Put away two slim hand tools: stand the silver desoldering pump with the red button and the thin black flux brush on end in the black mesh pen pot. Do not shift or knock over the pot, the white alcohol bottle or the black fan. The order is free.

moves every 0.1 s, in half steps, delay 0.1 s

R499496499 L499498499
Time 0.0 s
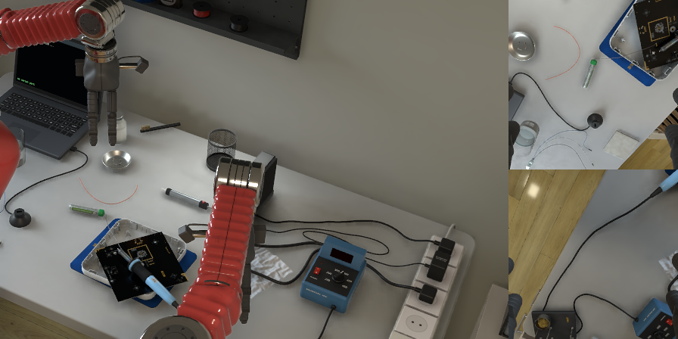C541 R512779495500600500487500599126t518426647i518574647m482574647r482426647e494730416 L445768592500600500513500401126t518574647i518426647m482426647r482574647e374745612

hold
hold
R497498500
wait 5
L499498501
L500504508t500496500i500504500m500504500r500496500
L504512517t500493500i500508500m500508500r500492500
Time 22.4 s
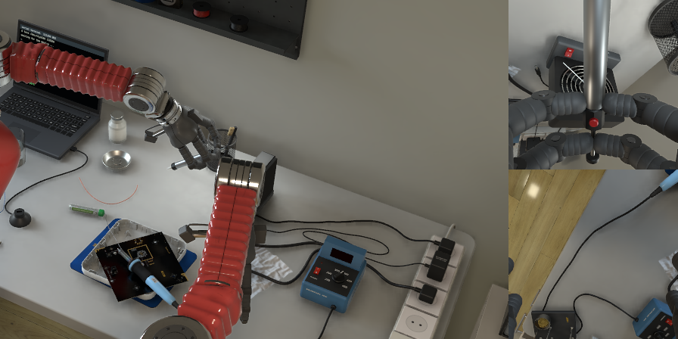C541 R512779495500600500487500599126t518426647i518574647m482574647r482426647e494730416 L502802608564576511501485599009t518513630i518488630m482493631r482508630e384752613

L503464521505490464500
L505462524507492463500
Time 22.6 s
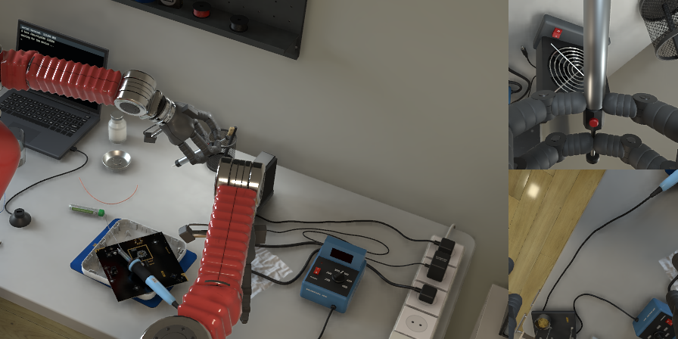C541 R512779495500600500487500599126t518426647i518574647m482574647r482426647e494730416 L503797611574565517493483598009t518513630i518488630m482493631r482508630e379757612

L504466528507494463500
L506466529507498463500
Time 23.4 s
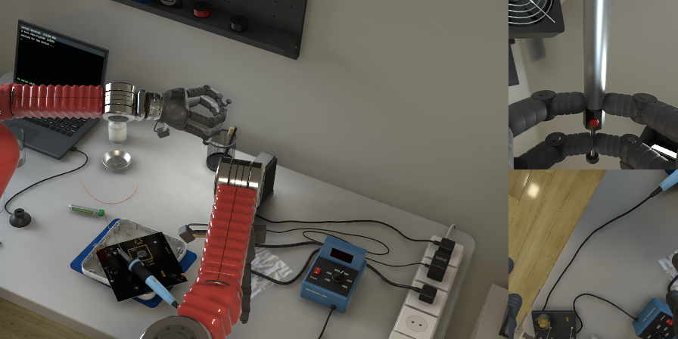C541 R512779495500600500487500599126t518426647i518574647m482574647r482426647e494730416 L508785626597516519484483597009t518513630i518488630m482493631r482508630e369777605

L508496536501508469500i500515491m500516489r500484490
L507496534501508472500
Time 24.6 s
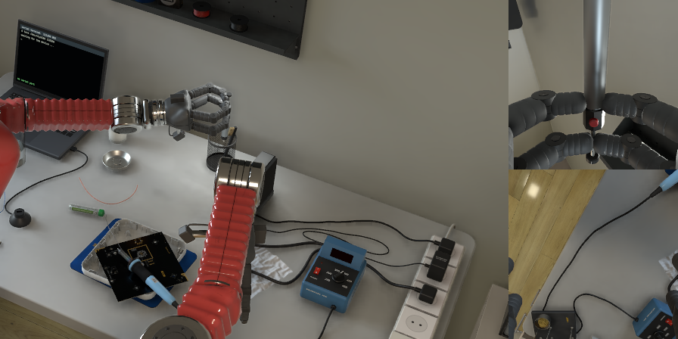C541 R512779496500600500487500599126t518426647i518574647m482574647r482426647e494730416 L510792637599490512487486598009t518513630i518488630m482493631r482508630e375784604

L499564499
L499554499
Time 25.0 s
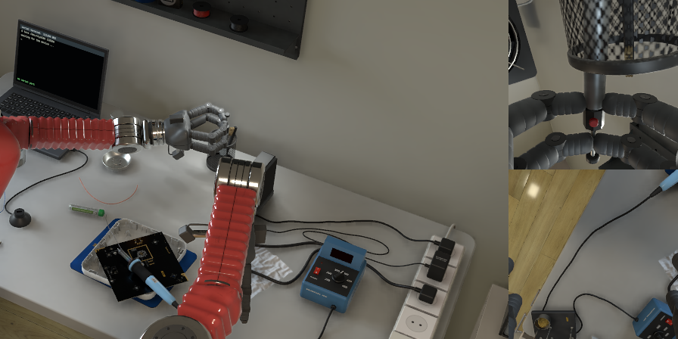C541 R512779496500600500487500599126t518426647i518574647m482574647r482426647e494730416 L510804637599490512487486598009t518513630i518488630m482493631r482508630e378791600

L499514499t500498499i500504498m500505498r500496498
Lt500501500i500500501m500499500r500500501
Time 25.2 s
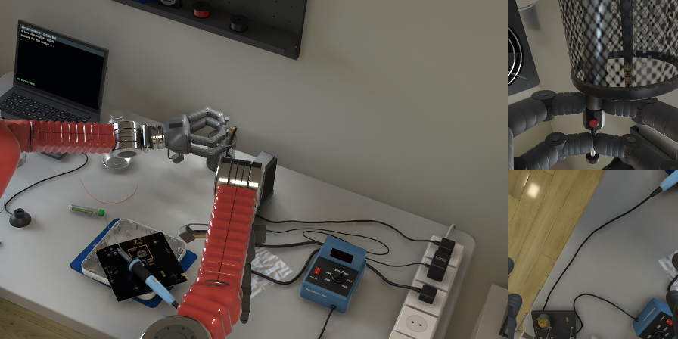C541 R512779495500600500487500599126t518426647i518574647m482574647r482426647e494730416 L510808637599490512487485598009t518513630i518488630m482493631r482508630e378793600

Li500499500r500501500
Lt500501500
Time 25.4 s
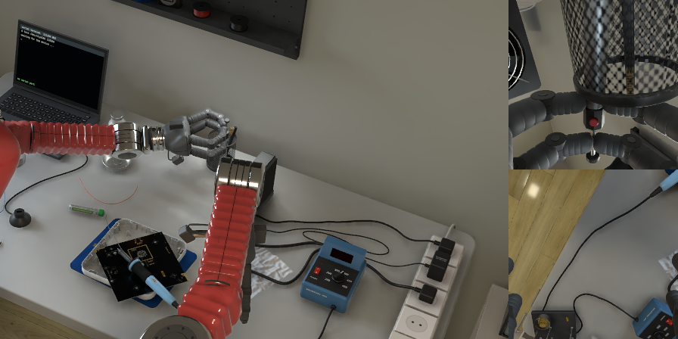C541 R512779495500600500487500599126t518426647i518574647m482574647r482426647e494730416 L510808637599490512487486598011t518514630i518487631m482493631r482508631e379793599

Li500499499m500498500r500502499
Lt500503500i500497500m500496500r500504500
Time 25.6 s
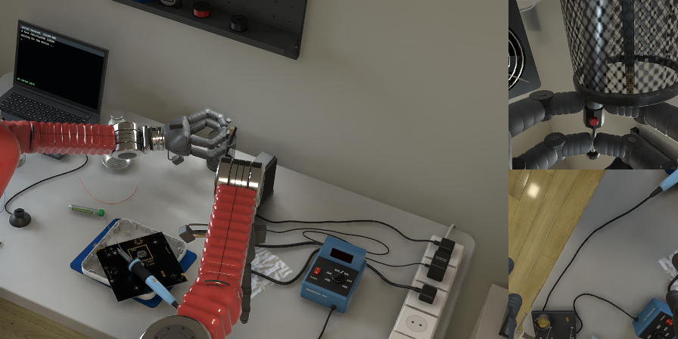C541 R512779495500600500487500599126t518426647i518574647m482574647r482426647e494730416 L510808637599490512487486598013t518515630i518486631m482492631r482508631e379793599

Lt500507500i500493500m500491500r500509500
Lt500507500i500492500m500488500r500511500
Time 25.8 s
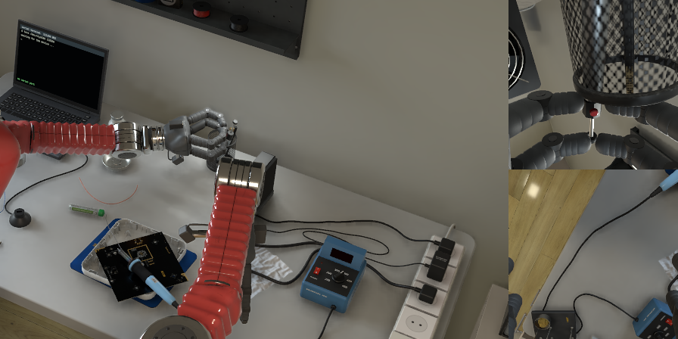C541 R512779495500600500487500599126t518426647i518574647m482574647r482426647e494730416 L510808637599490512487486598016t518516630i518484630m482490631r482511630e379793599

Lt500503500i500496500m500491500r500508500
Li500499500
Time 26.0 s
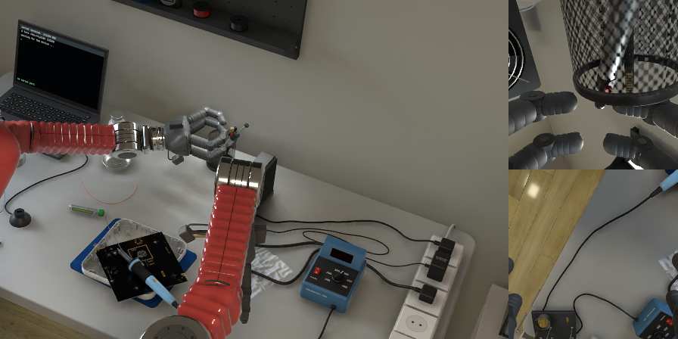C541 R512779495500600500487500599126t518426647i518574647m482574647r482426647e494730416 L510808637599490512487486598026t518521630i518479630m482483631r482518630e379793599

Lt500499500
hold
hold
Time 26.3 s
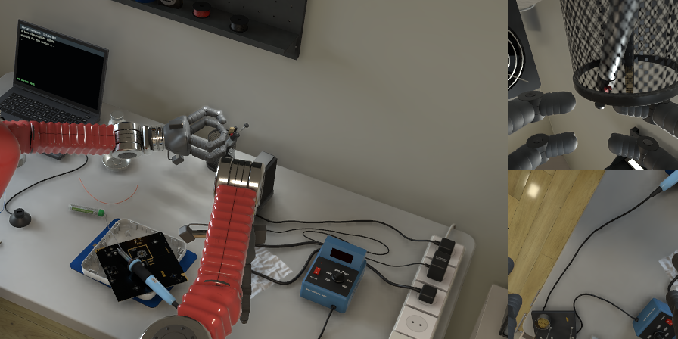C541 R512779495500600500487500599126t518426647i518574647m482574647r482426647e494730416 L510808637599490512487486598026t518521630i518479630m482480631r482520631e379793599

hold
L477484498
L452472497t500502500i500499500m500498500r500502500
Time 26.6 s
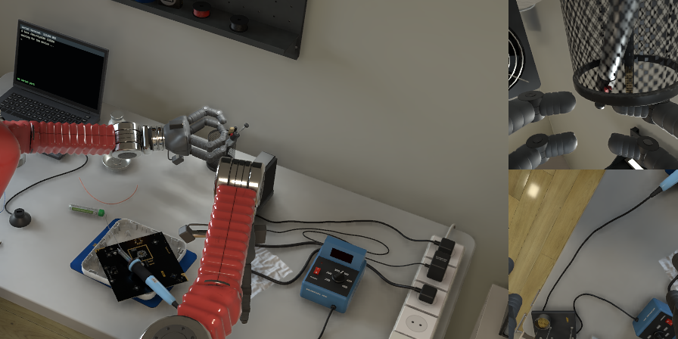C541 R512779496500600500487500599126t518426647i518574647m482574647r482426647e494730416 L510808637599490512487486598025t518521630i518479630m482480631r482520631e379793599

L430462491t500505500i500495500m500495500r500505500
L420458490t500508501i500492500m500492500r500509500
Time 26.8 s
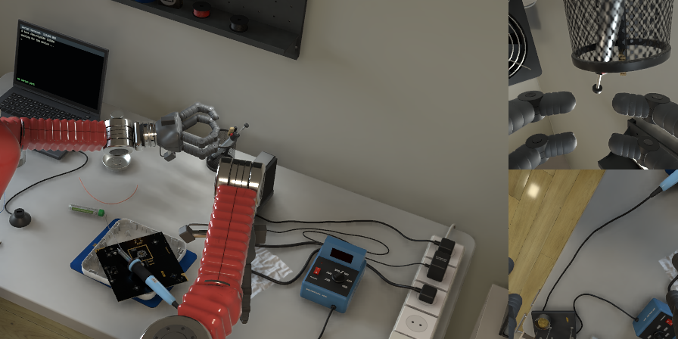C541 R512779495500600500487500599126t518426647i518574647m482574647r482426647e494730416 L504805636599491512487486598027t518522630i518479630m482479631r482521631e373791599

L422458491t500510501i500490501m500490501r500510501
L429460492t500511505i500489505m500489505r500511505e431466489
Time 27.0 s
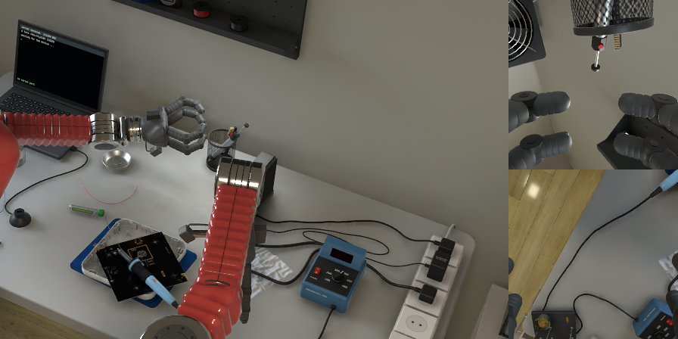C541 R512779495500600500487500599126t518426647i518574647m482574647r482426647e494730416 L495801635599491512487486598038t518527631i518473631m482474631r482527631e365788598

L439466493t500510509i500489509m500489509r500511509e444470490
L453474495e457476491
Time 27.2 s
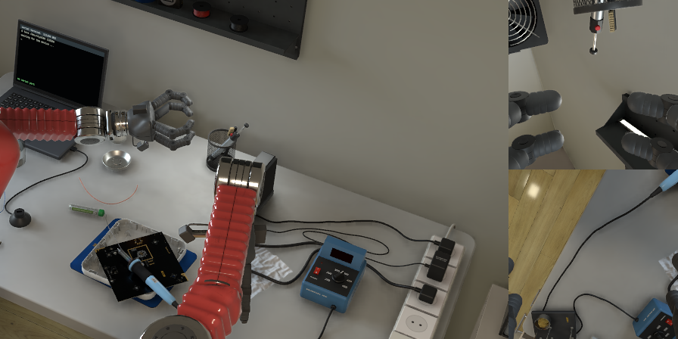C541 R512779495500600500487500599126t518426647i518574647m482574647r482426647e494730416 L488797634599491512487485598052t518535634i518466634m482466634r482534634e357785597

L473484497
Lt500503502
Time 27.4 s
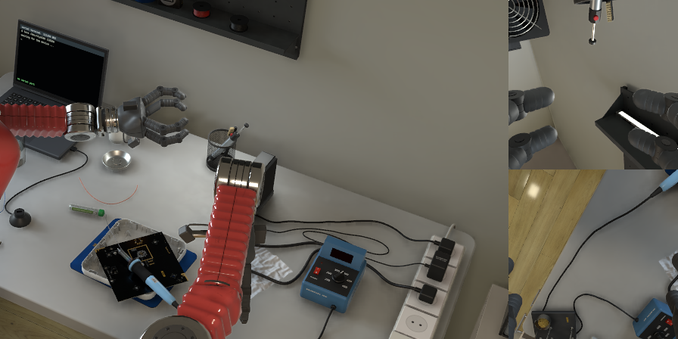C541 R512779495500600500487500599126t518426647i518574647m482574647r482426647e494730416 L484795634599491512487485598062t518539640i518461639m482461640r482539639e352782596

Lt500501500
Lt500499499
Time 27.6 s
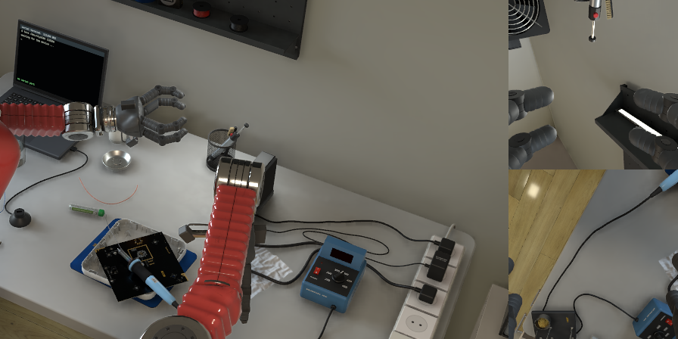C541 R512779495500600500487500599126t518426647i518574647m482574647r482426647e494730416 L484794634599490512487486598063t518539641i518461640m482461640r482539640e351781596

hold
hold
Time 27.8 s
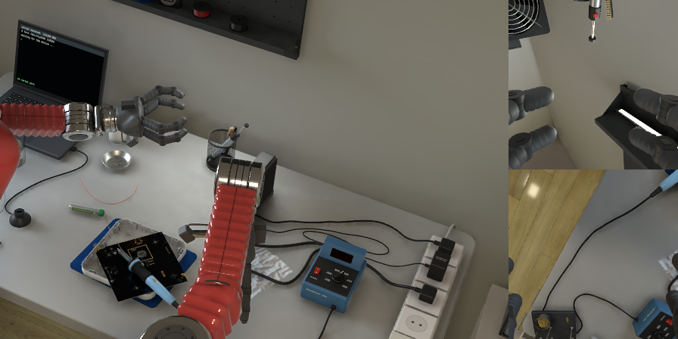C541 R512779495500600500487500599126t518426647i518574647m482574647r482426647e494730416 L484794634599490512487486598062t518539640i518461640m482461640r482539640e351781596

hold
Lt500501500
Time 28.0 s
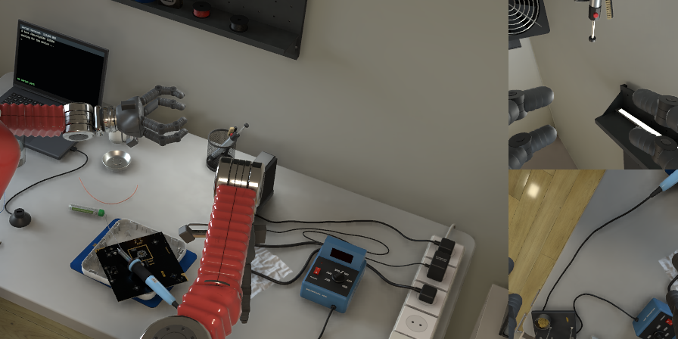C541 R512779495500600500487500599126t518426647i518574647m482574647r482426647e494730416 L484794634599490512487486598061t518538640i518461640m482461640r482539640e351781596

hold
hold
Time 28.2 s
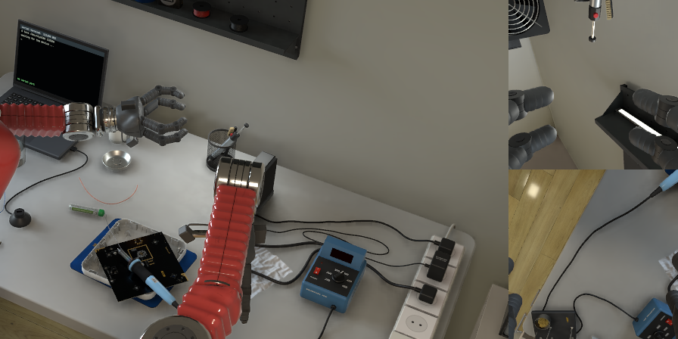C541 R512779495500600500487500599126t518426647i518574647m482574647r482426647e494730416 L484794634599490512487486598062t518538640i518461640m482461640r482539640e351781596

hold
hold
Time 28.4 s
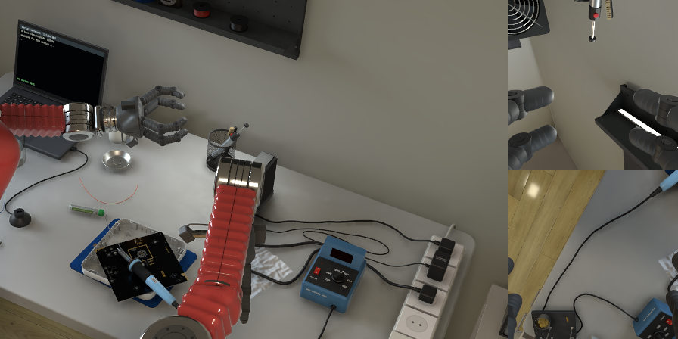C541 R512779495500600500487500599126t518426647i518574647m482574647r482426647e494730416 L484794634599490512487486598062t518539640i518461640m482461640r482539640e351781596

hold
hold
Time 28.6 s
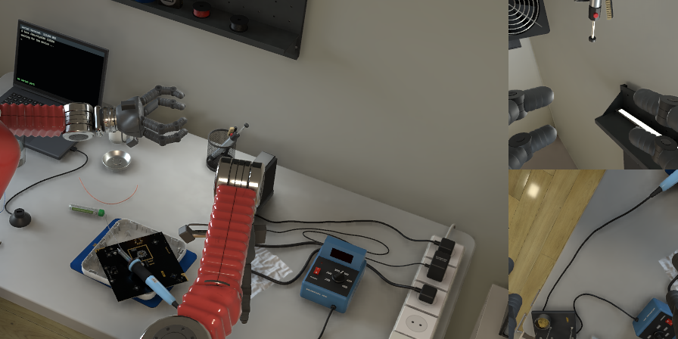C541 R512779495500600500487500599126t518426647i518574647m482574647r482426647e494730416 L484794634599490512487486598062t518539640i518461640m482461640r482539640e351781596

done
